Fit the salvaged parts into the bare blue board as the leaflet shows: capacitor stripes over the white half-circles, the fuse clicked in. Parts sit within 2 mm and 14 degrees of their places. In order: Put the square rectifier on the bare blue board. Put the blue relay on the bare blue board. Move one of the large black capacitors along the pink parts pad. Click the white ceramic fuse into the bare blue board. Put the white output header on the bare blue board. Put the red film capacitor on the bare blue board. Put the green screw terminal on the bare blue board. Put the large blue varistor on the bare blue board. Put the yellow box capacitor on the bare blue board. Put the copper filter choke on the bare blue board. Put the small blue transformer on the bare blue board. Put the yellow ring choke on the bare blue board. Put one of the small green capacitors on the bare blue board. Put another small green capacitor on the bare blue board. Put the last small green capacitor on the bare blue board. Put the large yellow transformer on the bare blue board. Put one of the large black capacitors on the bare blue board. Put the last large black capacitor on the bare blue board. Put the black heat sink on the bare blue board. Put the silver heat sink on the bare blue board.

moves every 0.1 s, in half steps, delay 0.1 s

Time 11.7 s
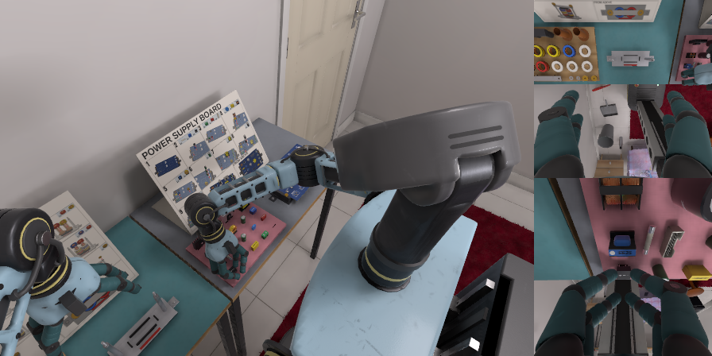C547 R481692342533591475560500580015t519486631i519517631m481510630r481490630e532639391 L433623291500600500561500579112t519566631i519434631m481434631r481566631e444593219

hold
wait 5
R504502501
hold
hold
hold
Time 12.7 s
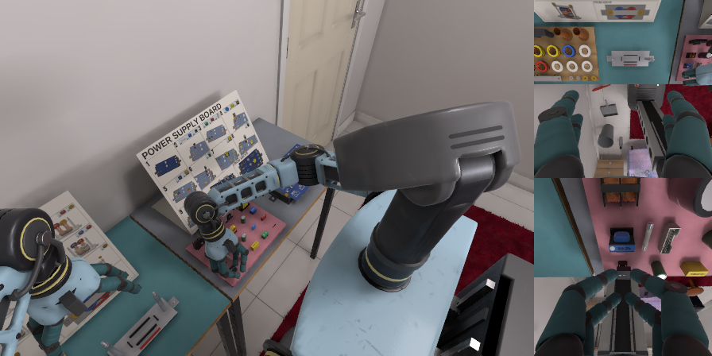C547 R482691343533591474560500580015t519485631i519517631m481510630r481490630e532639391 L433623290500600500561500579112t519566631i519434631m481434631r481566631e444593219

R503484503
R504468510
R511456531
R520456555e525464540
R531468584e543458553
